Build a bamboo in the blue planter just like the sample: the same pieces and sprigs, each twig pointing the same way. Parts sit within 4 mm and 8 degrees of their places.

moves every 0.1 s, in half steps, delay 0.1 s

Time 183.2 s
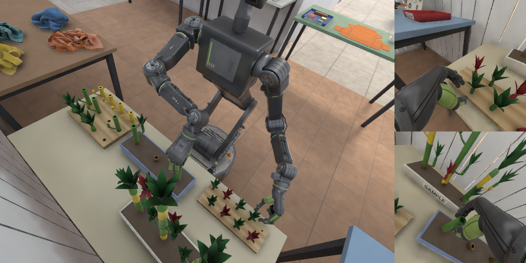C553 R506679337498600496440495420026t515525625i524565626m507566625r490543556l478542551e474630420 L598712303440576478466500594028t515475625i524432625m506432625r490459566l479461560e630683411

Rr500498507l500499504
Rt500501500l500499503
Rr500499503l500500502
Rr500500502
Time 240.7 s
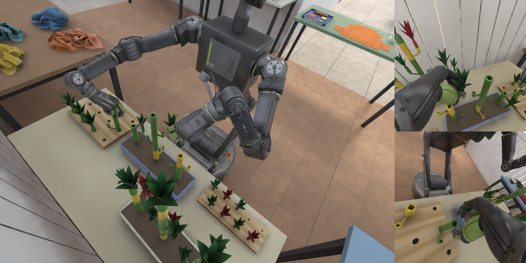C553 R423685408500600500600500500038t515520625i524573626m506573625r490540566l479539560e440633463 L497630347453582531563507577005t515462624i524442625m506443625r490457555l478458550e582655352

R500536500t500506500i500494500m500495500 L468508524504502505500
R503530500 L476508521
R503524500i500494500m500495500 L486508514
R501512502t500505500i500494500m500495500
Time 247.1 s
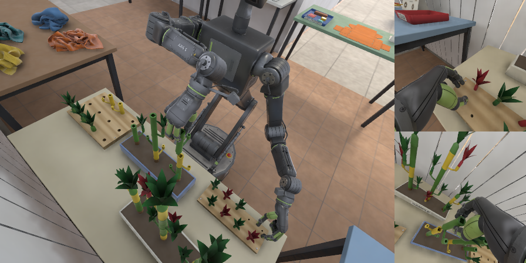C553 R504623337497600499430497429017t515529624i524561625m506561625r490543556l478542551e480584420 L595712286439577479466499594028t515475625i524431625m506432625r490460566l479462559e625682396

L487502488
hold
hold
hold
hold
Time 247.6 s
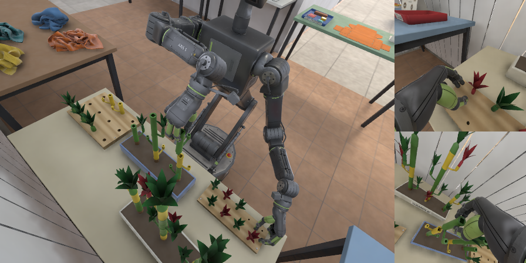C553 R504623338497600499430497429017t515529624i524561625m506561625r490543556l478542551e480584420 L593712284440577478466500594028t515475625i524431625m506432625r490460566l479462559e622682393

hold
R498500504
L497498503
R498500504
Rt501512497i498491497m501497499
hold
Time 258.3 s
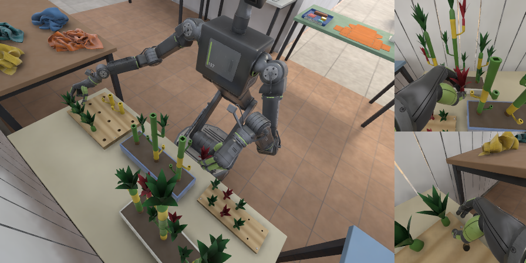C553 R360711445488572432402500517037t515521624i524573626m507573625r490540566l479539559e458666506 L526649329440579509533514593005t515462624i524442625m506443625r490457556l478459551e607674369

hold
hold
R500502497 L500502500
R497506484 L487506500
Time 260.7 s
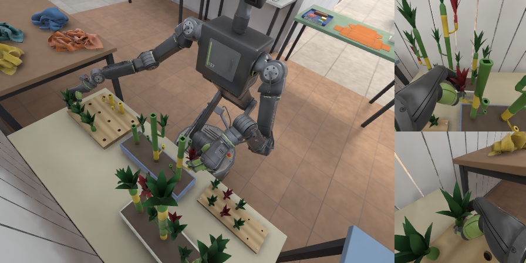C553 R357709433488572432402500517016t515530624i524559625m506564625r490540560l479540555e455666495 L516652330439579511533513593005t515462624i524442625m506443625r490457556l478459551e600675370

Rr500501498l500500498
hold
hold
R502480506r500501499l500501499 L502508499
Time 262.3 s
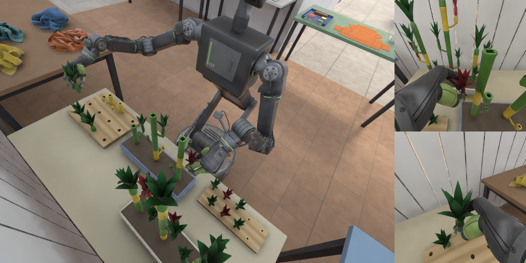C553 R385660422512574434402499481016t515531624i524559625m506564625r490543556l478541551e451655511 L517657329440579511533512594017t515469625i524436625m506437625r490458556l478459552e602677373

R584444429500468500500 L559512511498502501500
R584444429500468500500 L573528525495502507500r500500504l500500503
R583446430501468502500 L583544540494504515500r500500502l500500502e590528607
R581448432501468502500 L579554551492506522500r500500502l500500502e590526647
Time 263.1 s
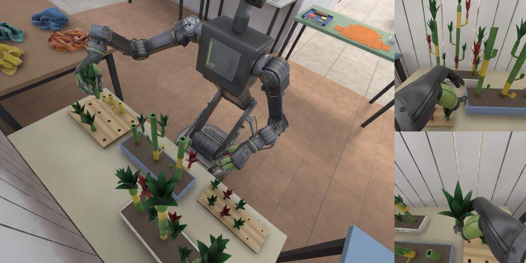C553 R420638393539575446420499441016t515531624i524559625m506564625r490543556l478541551e442649488 L544670342427567508534527590028t514475625i524432625m506431625r490459565l478461559e634681415

R558462448500476500500t500509498m500495498 L528556558491504523500e545452585
R554466455498480501500t500508498i500497499 L523554552494504521500e503476578
R558464451498478501500i500496499 L524556556491504521500e458496593
R566458445500476500500 L526558562487504524500e438502594
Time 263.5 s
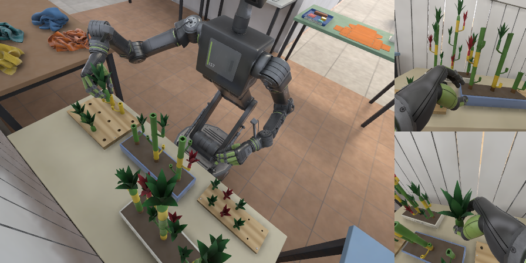C553 R435628381548576455433499426016t515530624i523560626m506564625r490543556l478541551e441644474 L552683356415553505530541586028t514475625i524432625m506431625r490459566l479460559e642672438

R569454439500474500500 L525556557487506524500e452498567
R578450431500472503500 L523554552490504519500e476494536
R583448428500470503500 L515546537493504514500e492496515
R584448429500470503500 L508536519e493502501
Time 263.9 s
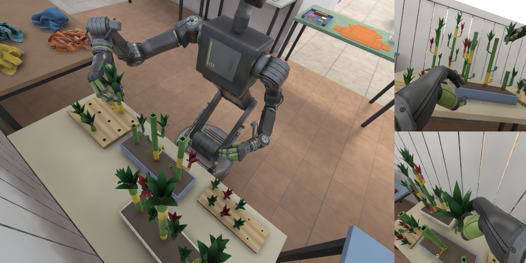C553 R450618369555576466449498414016t515530624i524559626m506564625r490543556l478541551e443636457 L557695369408538503524552582028t514475625i524432625m506431625r490459566l479460559e632671454

R584448429498470501500 L502524506498502501500e495506497
R585452431498470501500 L500512503e497504497
R590470432498472501500 Le500500497
R592498438498478501500t501510497
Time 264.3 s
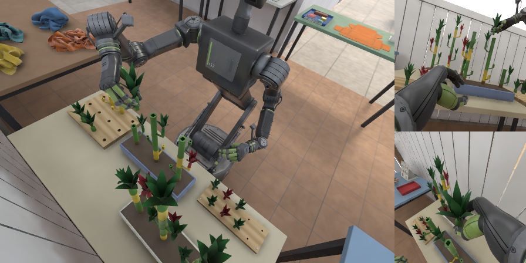C553 R471605351561577481473498404016t515530624i524559626m506564625r490543556l478541551e451623438 L559701373406534503523555580028t514475625i524432625m506431625r490459566l479460559e631672454

R585528452500484500500t501511497i499495498m500494498 L500502500500500500500
R566548470500490500500t501510497i499496498m500495498
R542554485t500508498i499496499
R526542494i499497499
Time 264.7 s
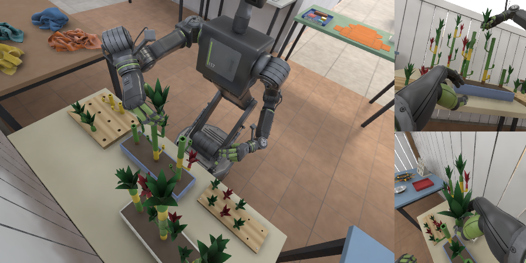C553 R489609341562578490487498401016t515531624i524559625m507564625r490543556l478541551e461622428 L559701373406534503523555580028t514475625i524432625m506431625r490459566l479460559e631672454

R514526498
hold
R498504501
hold
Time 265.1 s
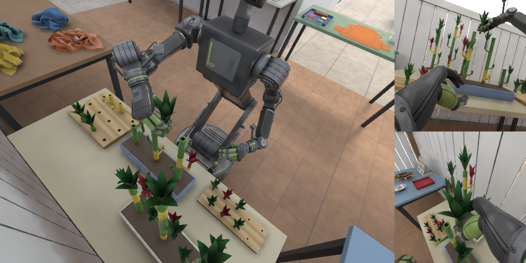C553 R493615340562577490487498401016t515530624i524559625m507564625r490543556l478541551e462627428 L559701373406534503523555580028t514475625i524432625m506431625r490459566l479460559e631672454

R498502501500498500500
hold
hold
hold
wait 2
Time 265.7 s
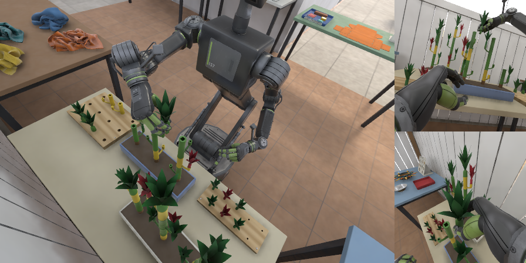C553 R493615340562577490488498401016t515530624i524559625m507564625r490543556l478541551e462627428 L559701373406534503523555580028t514475625i524432625m506431625r490459566l479460559e631672454

R498500501
hold
R498502501
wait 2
R516504497
R532506494501502502500
R543506492503502503500
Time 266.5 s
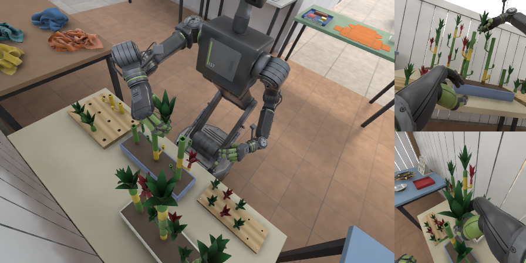C553 R494616340563577490488498401016t515530624i524559625m507564625r490543556l478541551e462627428 L559701373406534503523555580028t514475625i524432625m506431625r490459566l479460559e631672454

R548506491503500503500
R543506492503500503500
R535508494
R520510496
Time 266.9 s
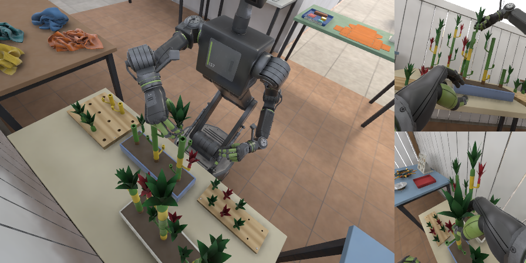C553 R504617338561579492487499401016t515530624i524559625m507564625r490543556l478541551e466627425 L559701373406534503523555580028t514475625i524432625m506431625r490459566l479460559e631672454

R507512499
R501512502
R500514503
R501514502
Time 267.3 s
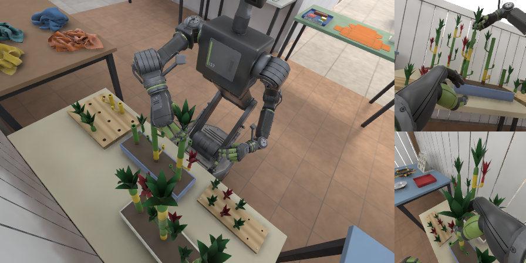C553 R506619337560579492487500401016t515530624i524559625m507564625r490543556l478541551e467628424 L559701373406534503523555580028t514475625i524432625m506431625r490459566l479460559e631672454

R500514500
R498510501
hold
hold
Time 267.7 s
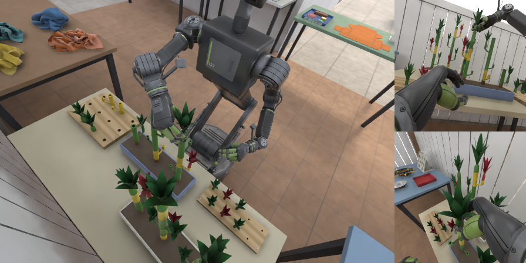C553 R507622337561579492487500401016t515530624i524559625m507564625r490543556l478541551e467630425 L559701373406534503523555580028t514475625i524432625m506431625r490459566l479460559e631672454

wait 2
R500508500
R498514501
R498516501
R498514501t501506499i500498500m499496499
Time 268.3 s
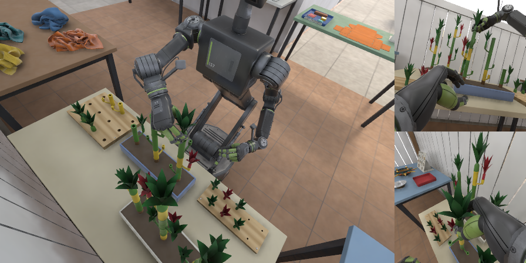C553 R506623337561579492487500401016t515530624i524559625m507564625r490543556l478541551e467631425 L559701373406534503523555580028t514475625i524432625m506431625r490459566l479460559e631672454

R500508500t500502500i500499500m500499500
Rt500499500i500501500m500501500
Rt500497500i500503500m501503500
Rt500495500i500505500m500505500
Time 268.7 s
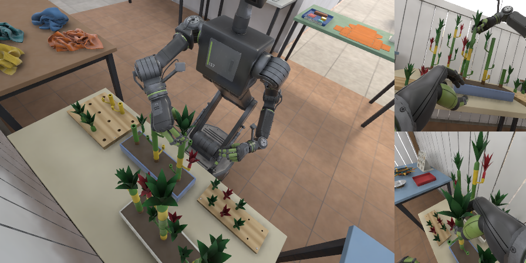C553 R506624337561579492487499401018t515529625i524560626m506565626r490543556l478541551e467632426 L559701373406534503523555580028t514475625i524432625m506431625r490459566l479460559e631672454

Rt500490500i500513500m500510500r500498504l500499502
Rt500493500i500511500m500506500r500499504l500498505
Rm500503500r500498507l500499504
hold
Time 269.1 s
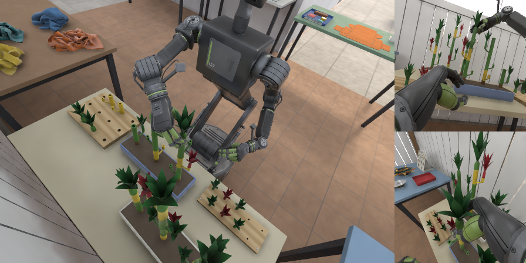C553 R506625337560579492487500401036t515521625i524571626m507573625r490541559l478540553e467632426 L559701373406534503523555580028t514475625i524432625m506431625r490459566l479460559e631672454

Rr500500503l500500502
Rr500500502
Rr500500502
R496502501t500501500r500500502l501500502
R483498504r500500502
R465492506
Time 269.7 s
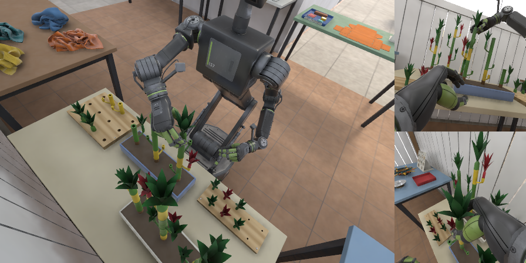C553 R506625337561579492487500401038t515520625i524573626m507573625r490541565l478540557e467632426 L559701373406534503523555580028t514475625i524432625m506431625r490459566l479460559e631672454

R455478506l500500501
R452464509l500499501
R449440511500498503500
R445426518501496504500
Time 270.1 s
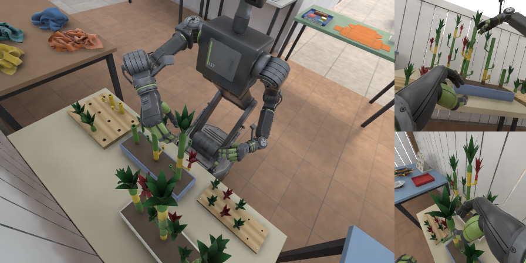C553 R498620339561579492487500401037t515521625i524573626m507573625r490541566l478539559e464629427 L559701373406534503523555580028t514475625i524432625m506431625r490459566l479460559e631672454

R437454540501490507500
R431496564500482513500
R432532578500478516500e449516554
R441550581500476516500e445524568
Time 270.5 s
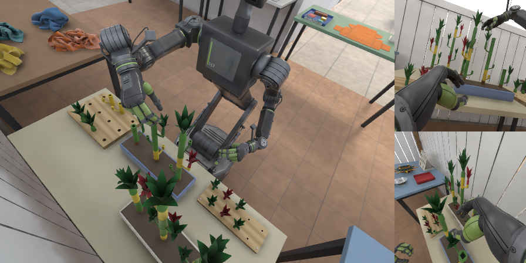C553 R484610347556583497495499400037t515521625i524573626m507573625r490541566l478539560e458621430 L559701373406534503523555580028t514475625i524432625m506431625r490459566l479460559e631672454

R442560583500476516500e451532570
R445560583499476514500
R445562583499476514500
R442562583499476514500
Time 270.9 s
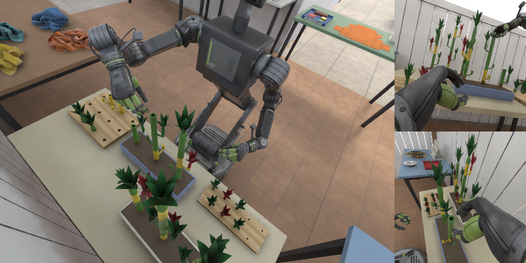C553 R472621363547588504510499401037t515521625i524573626m507573625r490541566l478539560e447628445 L559701373406534503523555580028t514475625i524432625m506431625r490459566l479460559e631672454

R443560582497476515500
R445560583497476515500
R445562583497476515500
R445562580494476515500
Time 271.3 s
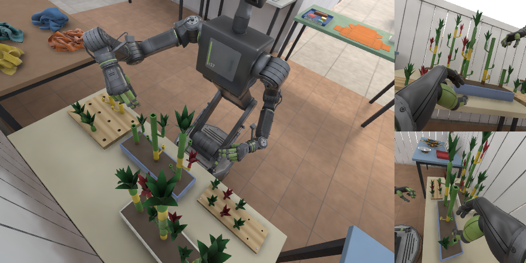C553 R457636385534594510530499405037t515521625i524573626m507573625r490541566l478539560e442636461 L559701373406534503523555580028t514475625i524432625m506431625r490459566l479460559e631672454

R445560583493476514500
R443560585493476514500
R443562585494476515500
R445562583493476514500
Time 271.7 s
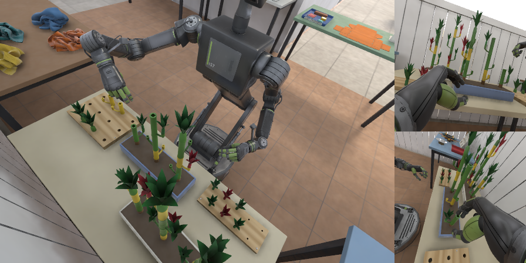C553 R446647401523597511545499411037t515521625i524573626m507573625r490541566l478539560e440642478 L559701373406534503523555580028t514475625i524432625m506431625r490459566l479460559e631672454

R445562583493476514500
R443560582492476512500
R443564582492476512500
R446570579490476513500
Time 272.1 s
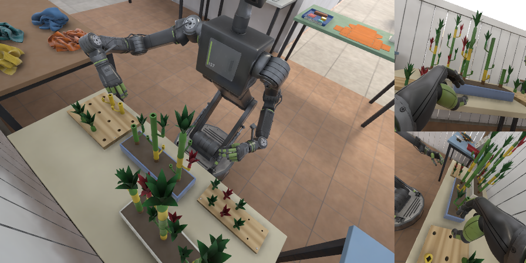C553 R432662422510599507563499422037t515521625i524573626m507573625r490541566l478539560e441644494 L559701373406534503523555580028t514475625i524432625m506431625r490459566l479460559e631672454

R456582569491478511500
R466590552492482509500
R479588531495488507500
R490578513498492504500
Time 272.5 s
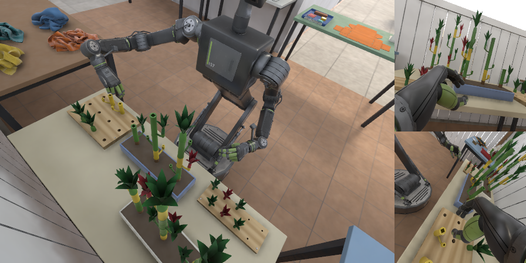C553 R421680437502600501575499433037t515521625i524573626m507573625r490541566l478539560e444646506 L558701373406534503523555580028t514475625i524432625m506431625r490459566l479460559e631672454

R498558504
R500538500
R500518500
hold
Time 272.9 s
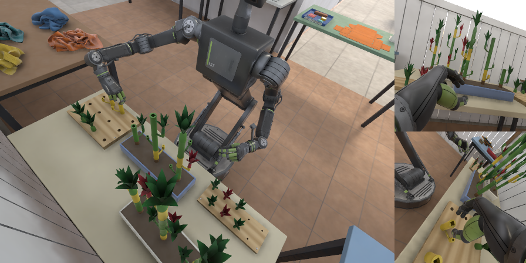C553 R420692439500600500577500436037t515521625i524573626m507573625r490541566l478539560e446650507 L558701373406534503523555580028t514475625i524432625m506431625r490459566l479460559e631672454

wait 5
R500502497
hold
hold
hold
R504516499
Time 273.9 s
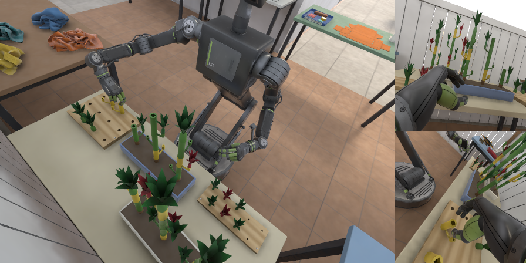C553 R420693438500600500577500436037t515521625i524573626m507573625r490541566l478539560e446650507 L558701373406534503523555580028t514475625i524432625m506431625r490459566l479460559e631672454

R504532499
R504540499
R503538500t500506500i499494500m500495500
R500534500
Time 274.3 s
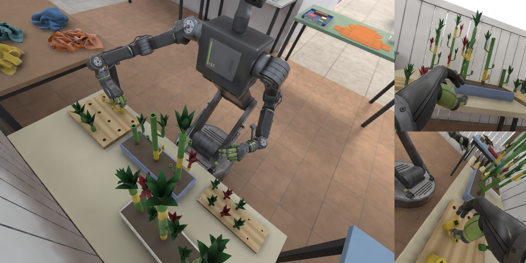C553 R421698438500600500577500436037t515521625i524573626m507573625r490541566l478539560e447652506 L558701373406534503523555580028t514475625i524432625m506431625r490459566l479460559e631672454

R500526500i500494500m500494500
R502516499t500505500i500494500m500494500
R502506499t500505500i500494500m500494500
Ri500494500m500494500
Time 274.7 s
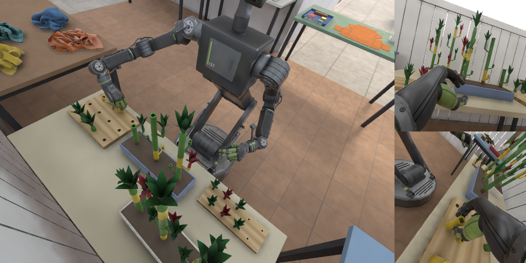C553 R421704438500600500577500436024t515527625i524566626m507566626r490541566l478539560e448654506 L558701373406534503523555580028t514475625i524432625m506431625r490459566l479460559e631672454

Rt499500500i500499500m500494500
Rt500503499i500497499m500499499
Rt500509498i499496499m499498499r500500499l500500499
Rt501514496i499494498m499497498r500500497l501500497
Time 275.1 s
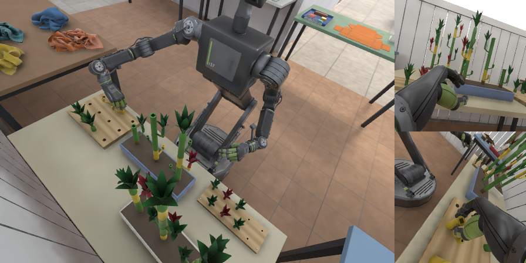C553 R421704438500600500577500436020t515527625i524563626m507561626r490541566l478539560e448654506 L559701373406534503523555580028t514475625i524432625m506431625r490459566l479460559e631672454

Rt501511497i499495498
Ri499494498r500500497l501501497
R500498500i499493498r500500497l501501497
R502484499
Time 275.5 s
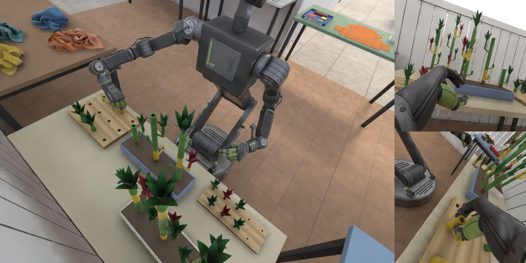C553 R421704438500600500577500436018t515530624i524563626m506562625r490540564l479539557e448654506 L558701373406534503523555580028t514475625i524432625m506431625r490459566l479460559e631672454

R502470499m500496498r500500497l500500498e492484509
R499466498t502510497r500500497l500500498
R499472498i499493498l500500498
R502484499t502511497r500501497l500501498
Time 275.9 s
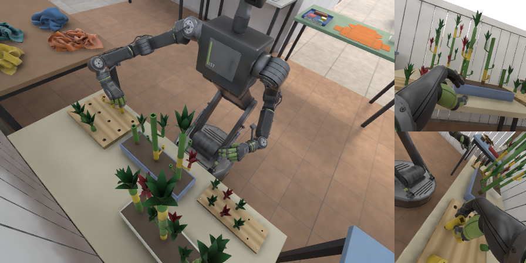C553 R421698438500600500577500436017t515530624i524563626m506561625r490540560l479540554e447651507 L558701373406534503523555580028t514475625i524432625m506431625r490459566l479460559e631672454

hold
Ri498492498
Rr499501499l500501499
Rt501512497
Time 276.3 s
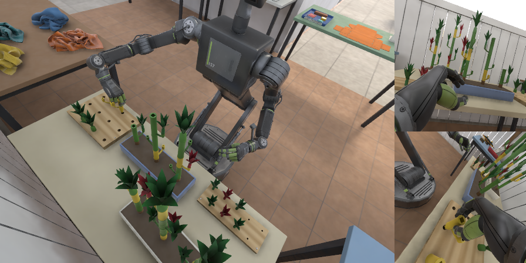C553 R421696438500600500577500436017t515530624i524563626m506561625r490541557l479541552e447651507 L558701373406534503523555580028t514475625i524432625m506431625r490459566l479460559e631672454

Rr500501499
R500498497m500496499r500501499
R503484495
R509466489500502500500
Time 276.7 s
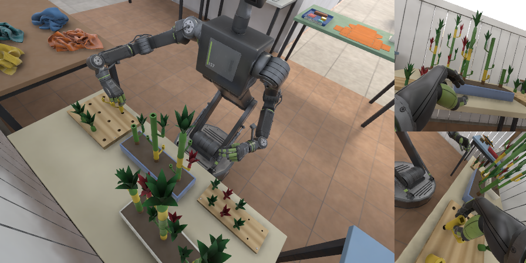C553 R421696438500600500577500436017t515530624i524563626m506561625r490542556l478542551e447651507 L558701373406534503523555580028t514475625i524432625m506431625r490459566l479460559e631672454

R524446472500506500500
R541432452499510498500
R551424439499514498500
R554422436499518498500
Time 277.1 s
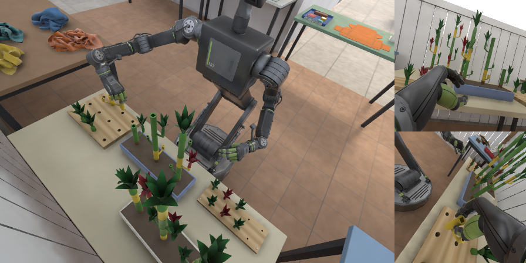C553 R426685432500600500574500433017t515530624i524563626m506561625r490543556l478542551e445649506 L558701373406534503523555580028t514475625i524432625m506431625r490459566l479460559e631672454

R555420435499522498500
R557422437499522498500
R557422437499520498500
R555422435497520497500
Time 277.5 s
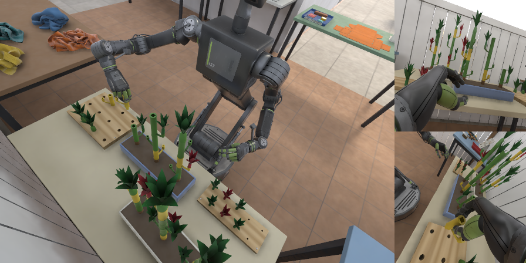C553 R438667418500600499563499422017t515530624i524563626m506561625r490543556l478542551e443648500 L558701373406534503523555580028t514475625i524432625m506431625r490459566l479460559e631672454

R554422436497522497500
R555422438499522498500
R557422437499522498500
R555422435499522498500
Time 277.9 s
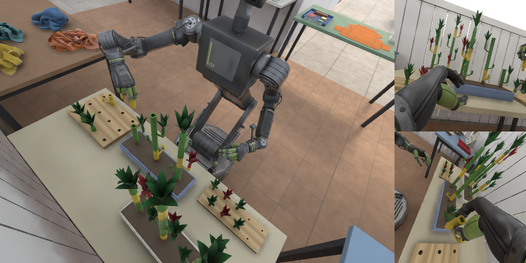C553 R448652406501600498551498414017t515530624i524563626m506561625r490543556l478542551e440644485 L558701373406534503523555580028t514475625i524432625m506431625r490459566l479460559e631672454

R555420435499520498500
R557422437499520498500
R557422437499522498500
R555422438499522498500
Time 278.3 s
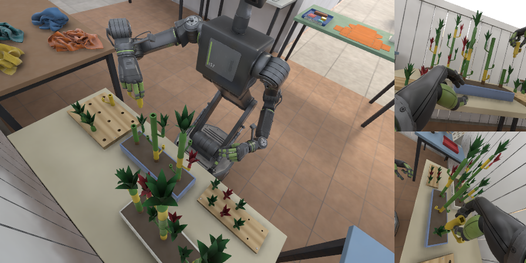C553 R462632390501600497535497406017t515530624i524563626m506561625r490543556l478542551e440636466 L558701373406534503523555580028t514475625i524432625m506431625r490459566l479460559e631672454

R555422438499520498500
R555422438497520500500
R554426436497520500500
R545432436497518500500
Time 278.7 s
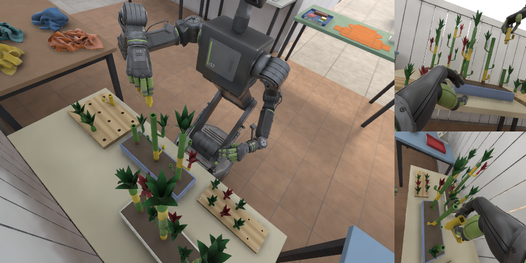C553 R474614376501600496519496402017t515530624i524563626m506561625r490543556l478542551e445622447 L559701373406534503523555580028t514475625i524432625m506431625r490459566l479460559e631672454

R521456435498512501500i499491497
R495484439500506500500e522464474
R483502455e505476496
R482508473497502500500e500490500
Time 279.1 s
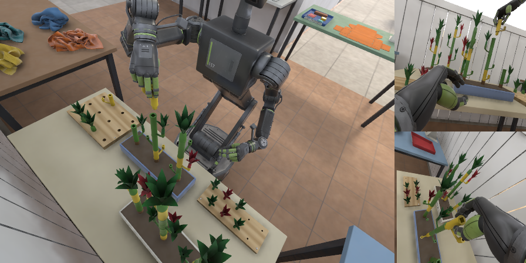C553 R480604362501600496509496401017t515530624i524563626m506561625r490543556l478542551e452609436 L559701373406534503523555580028t514475625i524432625m506431625r490459566l479460559e631672454

R488506489e498500501
Re498502501
R497502500
hold
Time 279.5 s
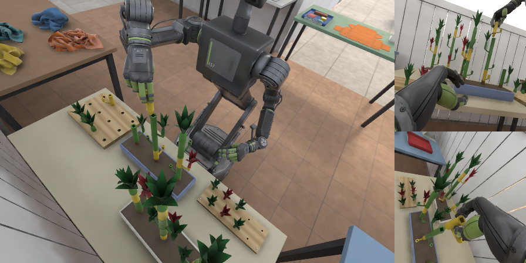C553 R477605358501600495509495401017t515530624i524563626m506561625r490543556l478542551e452608436 L559701373406534503523555580028t514475625i524432625m506431625r490459566l479460559e631672454

hold
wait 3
R500502503
hold
hold
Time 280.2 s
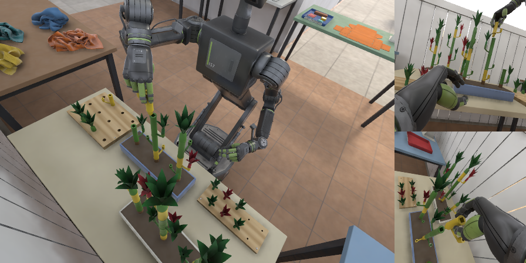C553 R477605358501600495509494401017t515530624i524563626m506561625r490543556l478542551e451608436 L559701373406534503523555580028t514475625i524432625m506431625r490459566l479460559e631672454

hold
R508508509501500502500
R514514514503500503500
R510516512
